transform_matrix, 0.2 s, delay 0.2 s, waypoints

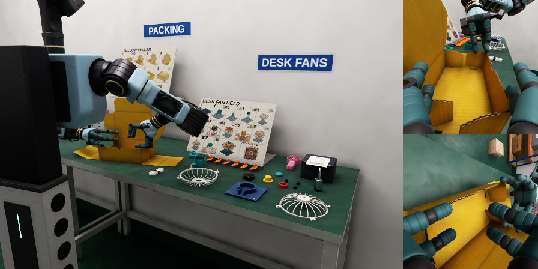R 381 -64 95, -21 73 -65, 14 69 71, 41, tips 19 -29 113, 19 28 113, -19 28 113, -19 -27 111. L 406 85 96, 5 -100 -8, -100 -5 6, 112, tips 19 66 131, 19 -66 131, -19 -64 132, -19 63 132. Base. Camera -736 -784 455, 92 32 -24, 33 -94 0
right matrix: -0.967 0.143 -0.213 0.381 -0.059 0.685 0.726 -0.064 0.250 0.714 -0.654 0.095; gripper: 0.041; thumb: 0.019 -0.029 0.113; index: 0.019 0.028 0.113; middle: -0.019 0.028 0.113; ring: -0.019 -0.027 0.111
left matrix: 0.068 -0.997 0.047 0.406 -0.077 -0.052 -0.996 0.085 0.995 0.064 -0.081 0.096; gripper: 0.112; thumb: 0.019 0.066 0.131; index: 0.019 -0.066 0.131; middle: -0.019 -0.064 0.132; ring: -0.019 0.063 0.132
base: 0.000 0.000 0.000

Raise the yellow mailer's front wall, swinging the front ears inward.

right matrix: -0.962 0.158 -0.221 0.380 -0.060 0.672 0.738 -0.063 0.265 0.723 -0.638 0.088; index: 0.019 0.029 0.113; middle: -0.019 0.029 0.113; ring: -0.019 -0.036 0.115
left matrix: 0.110 -0.993 0.049 0.406 -0.072 -0.057 -0.996 0.085 0.991 0.106 -0.078 0.089; thumb: 0.019 0.066 0.132; index: 0.019 -0.066 0.130; middle: -0.019 -0.065 0.131; ring: -0.019 0.066 0.131
